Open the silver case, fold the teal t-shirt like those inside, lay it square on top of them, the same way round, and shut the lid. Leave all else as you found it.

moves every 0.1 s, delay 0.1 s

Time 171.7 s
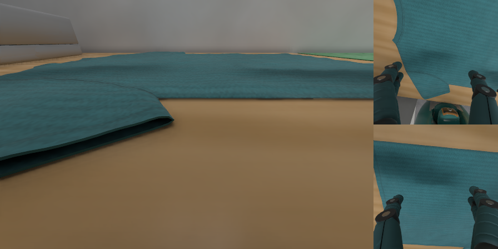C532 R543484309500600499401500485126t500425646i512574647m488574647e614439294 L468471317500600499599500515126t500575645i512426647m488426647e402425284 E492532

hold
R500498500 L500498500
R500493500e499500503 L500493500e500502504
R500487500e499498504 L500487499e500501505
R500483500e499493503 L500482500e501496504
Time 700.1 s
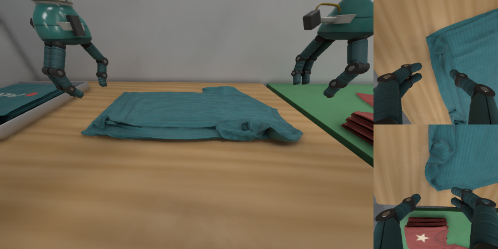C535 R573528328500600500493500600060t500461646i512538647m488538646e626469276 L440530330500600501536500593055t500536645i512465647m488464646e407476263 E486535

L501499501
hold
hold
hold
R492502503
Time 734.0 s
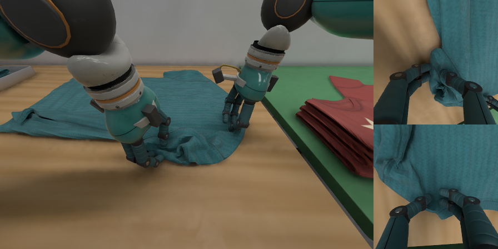C542 R528560317486599501502499600011t500485645i512514646m488513647e598500274 L485560294516597517540478589013t500515646i512485647m488485647e402501271 E500542

Lt500495500i500505500m500505500
L500501500t500494500i500505500m500505500
Rm500507503 L500502500t500494500i500505500m500506500
Lt500494500i500505500m500506500
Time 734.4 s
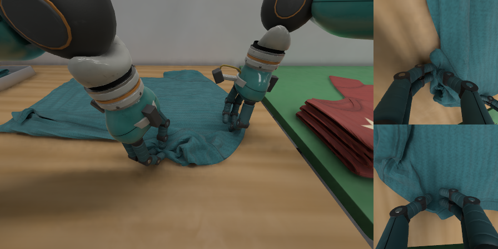C542 R528560316486599501502499600012t500485645i512514646m488514646e598500274 L485561294516597517540478589001t500509646i512491647m488491647e402501271 E500542

Rt500502500i500499500m500501501 L500502501t500494500i500505500m500506500
Rt500505498i500496499m500497499 Lt500493499i500505500m500506499
Rt500508497i500493498m500494498 Lt500498499i500506500m500507499
R500505499 Lt500495498i500503499m500504498
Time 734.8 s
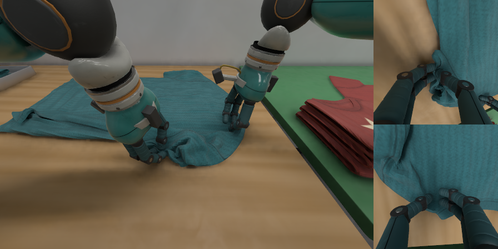C542 R528561317486599501502499600007t500488644i512512646m488512645e598500274 L485561294516597517540478589000t500507647i512492648m488493648e402501271 E500542

R500505499t500502499i500498499m500497500 L500502500t500483492i500511495m500513494
Rt500499501i500501500m500500501 L501501501t500472484i500519490m500520489
Rt500497502i500502501m500502502 Lt500465476i500525485m500526484
R500505498t500497502i500502501 L500501500
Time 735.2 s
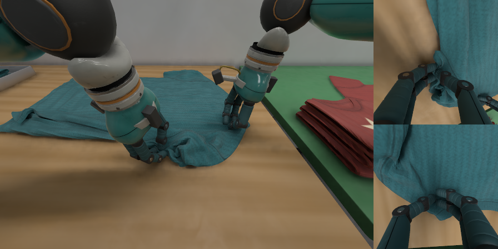C542 R528561317486599501502500600000t500491643i512509645m488508644e598500274 L485561294516597517540478589000t500506647i512494647m488494648e402501271 E500542

Ri500502501m500503502 Lt500467478m500526485
Rt500497501
hold
L500502500
hold
Ri500502501
Rm500504503
hold
Rt500497501
L500501500
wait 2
Rt500498501
hold
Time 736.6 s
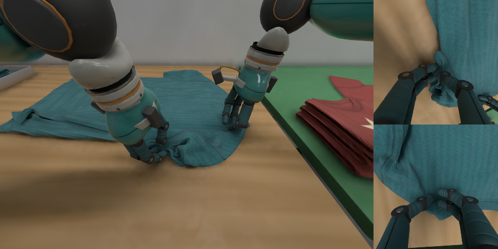C542 R528561317486599501502500600004t500488644i512511646m488508644e598500274 L485561294516597517540478589000t500506646i512494647m488495647e402501271 E500542

R500505499
hold
Rm500504502
R500505498 L500502501
hold
L500501500
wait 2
L500500500
L500498500
L500496501
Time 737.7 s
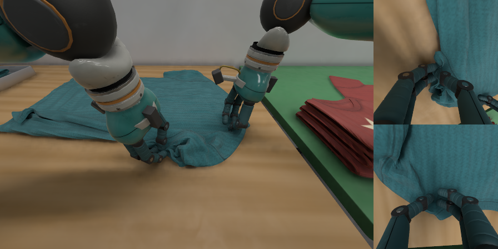C542 R528561317486599501502500600005t500488644i512512646m488509644e598500274 L485561294516597517540478589000t500505646i512494647m488495647e402501271 E500542

L500495501499500501500
L500495501
L500495501499500501500
L499494501
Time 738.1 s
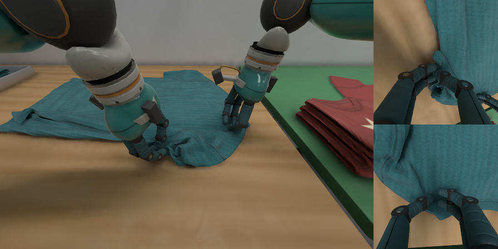C542 R528561317486599501502500600005t500488644i512512646m488509644e598500274 L485558294514598516540479589000t500505646i512494647m488495647e403500272 E500542

L499494501499500500500
L500495500498501500500
L500495500498501501500
L499494501499500501500
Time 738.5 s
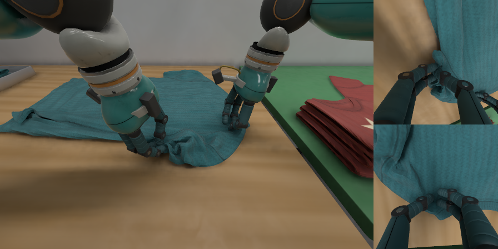C542 R528561317486599501502500600005t500488644i512512646m488509644e598500274 L485556294514598514541481589000t500505646i512494647m488495647e403498273 E500542

L499494501
L499495501499500500500
L500495501498500501500
L499495501
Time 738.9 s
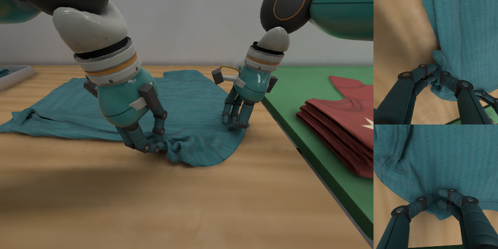C542 R528561317486599501502500600005t500488644i512512646m488509644e598500274 L484553295513598513541483590000t500505646i512494647m488495647e403496273 E500542

L499495502
L499495501499500500500
L499495501498500501500
L499495501
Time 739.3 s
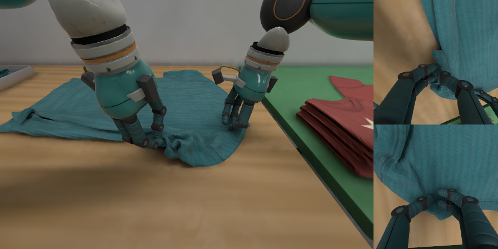C542 R528561317486599501502500600005t500488644i512512646m488509644e598500274 L484551295513599511541484590000t500505646i512494647m488495647e403495274 E500542

L499494501499500500500
L499494501499500500500
L499494502499499501500
L499495502498499501500
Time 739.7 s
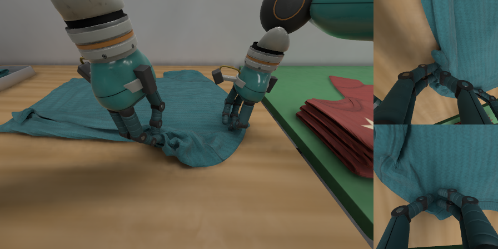C542 R528561317486599501502500600005t500488644i512512646m488509644e598500274 L483548295512599510541486590000t500505646i512494647m488495647e403493275 E500542

L499495501
L498495501499499500500
L498495501499499501500
L499495502498499501500
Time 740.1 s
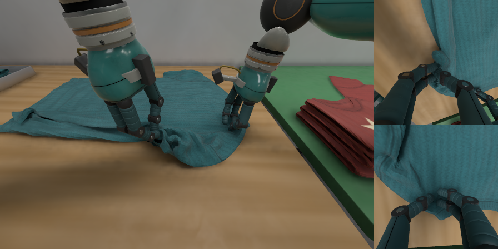C542 R528561317486599501502500600005t500488644i512512646m488509644e598500274 L483546296511599508540488591000t500505646i512494647m488495647e403492275 E500542

L499494502
L498494502499499500500
L498495501499499501500
L498496502498499501500
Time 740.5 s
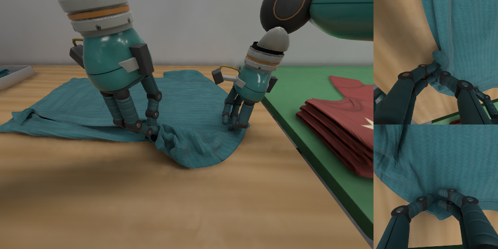C542 R528561317486599501502500600005t500488644i512512646m488509644e598500274 L482544296510599506539490592000t500505646i512494647m488495647e403490276 E500542

L498495502
L498495502499499500500
L498495502499499501500
L498495502498499501500i500524486
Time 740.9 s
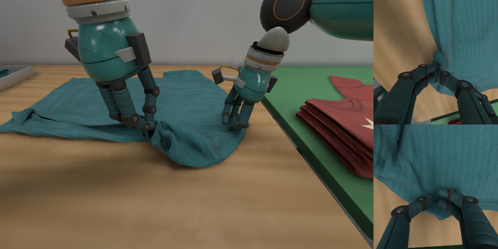C542 R528561317486599501502500600005t500488644i512512646m488509644e598500274 L481542297509599505538492592000t500505646i512494647m488495647e403489276 E500542

L498495502498499500500
L498495502499499500500
L498495502499499501500
L498495502499499501500
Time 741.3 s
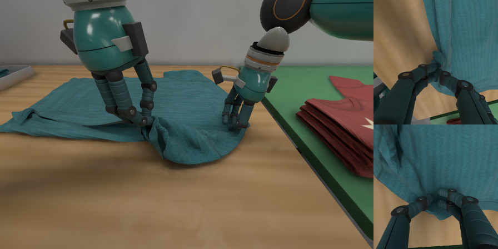C542 R528561317486599501502500600005t500488644i512512646m488509644e598500274 L480539297508600503536494593000t500505646i512494647m488495647e403487277 E500542

L498496502498499500500
L497496502498499500500
L497495502499499501500
L497495502499499501500
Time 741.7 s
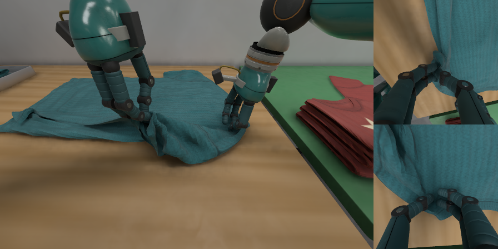C542 R528561317486599501502500600005t500488644i512512646m488509644e598500274 L479537298507600500535497594000t500505646i512494647m488495647e403486277 E500542

L498495502t500468478
L497495502499499500500
L497495502498499501500
L497496502
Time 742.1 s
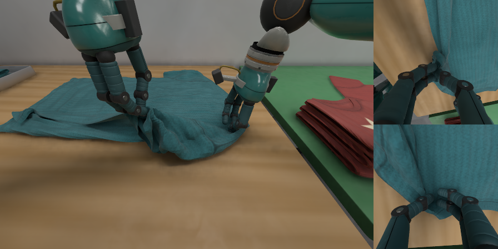C542 R528561317486599501502500600005t500488644i512512646m488509644e598500274 L478535299507600499533499594000t500505646i512494647m488495647e403485277 E500542

L499498502
hold
L500500500
hold
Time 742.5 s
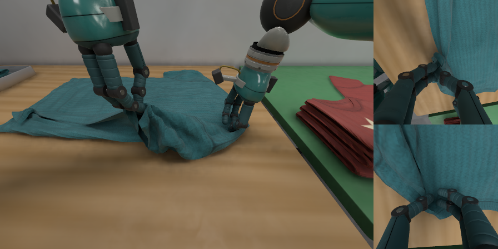C542 R528561317486599501502500600005t500488644i512512646m488509644e598500274 L477534299506600498533500594000t500505646i512494647m488495647e403484277 E500542

hold
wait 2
L500501507500498500500
L500501513500496500500
L501500517499496499500
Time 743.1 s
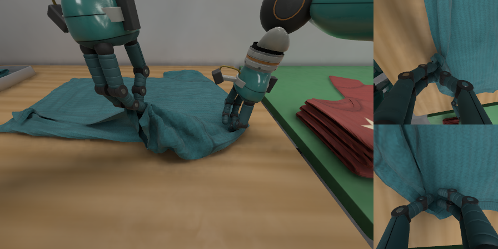C542 R528561317486599501502500600005t500488644i512512646m488509644e598500274 L477534303506600498530500595000t500505646i512494647m488495647e403484278 E500542

L501500519499495499500
L501501521500494500500
L501502522501494500500
L501502524500494499500
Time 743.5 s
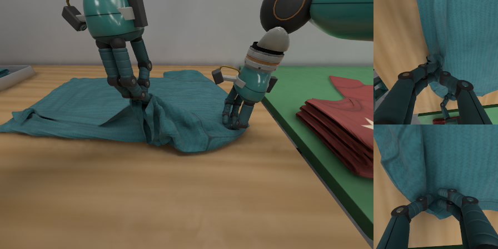C542 R528561317486599501502500600005t500488644i512512646m488509644e598500274 L478535310507600498523500597000t500505646i512494647m488495647e406484279 E500542

L501502525500494499500
L501502524500493499500
L501503524500493500500
L501505524500494499500
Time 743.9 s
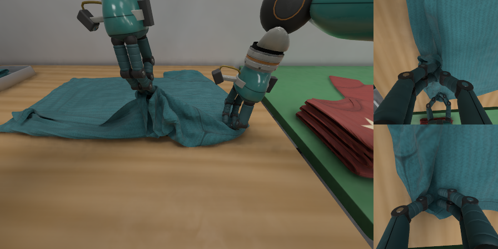C542 R528561317486599501502500600005t500488644i512512646m488509644e598500274 L478536321509600498513500599000t500505646i512494647m488495647e411484281 E500542

L501507524499495499500
L501510523499495499500
L501512522499496499500
L501513520499496499500
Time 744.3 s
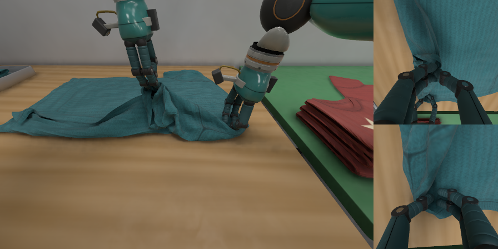C542 R528561317486599501502500600005t500488644i512512646m488509644e598500274 L479539331511599497506502600000t500505646i512494647m488495647e416485283 E500542

L501514519500496499500
L501514517500496499500
L501514515499497500500
L500513513499497500500
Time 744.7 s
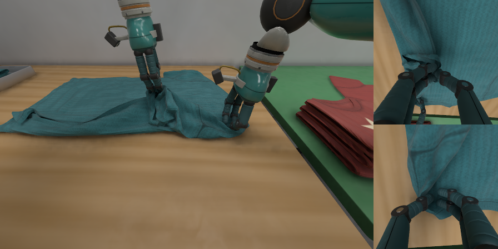C542 R528561317486599501502500600005t500488644i512512646m488509644e598500274 L479545338512599496501504600000t500505646i512494647m488495647e422487284 E500542

L501511511
L500507506
L500502502501499500500
hold
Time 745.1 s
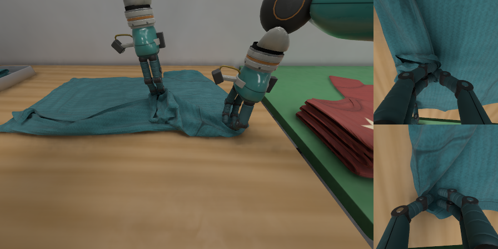C542 R528561317486599501502500600005t500488644i512512646m488509644e598500274 L479548341512599497499503600000t500505646i512494647m488495647e425487285 E500542

hold
hold
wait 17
L500504501499500500500
L500507501
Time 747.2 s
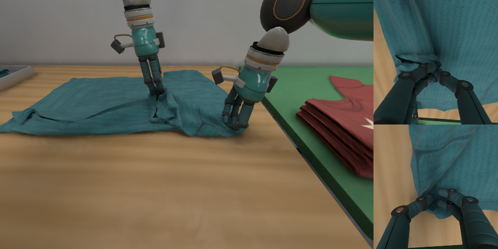C542 R528561317486599501502500600005t500488644i512512646m488509644e598500274 L479549341512599497499504600000t500505646i512494647m488495647e425488285 E500542

L500510501
L500512502
L500513502
L501512502
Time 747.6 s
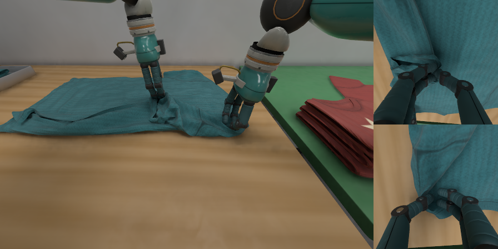C542 R528561317486599501502500600005t500488644i512512646m488509644e598500274 L479554342512599496499504600000t500505646i512494647m488495647e427490285 E500542

L500511502
L500509501
hold
L500502501
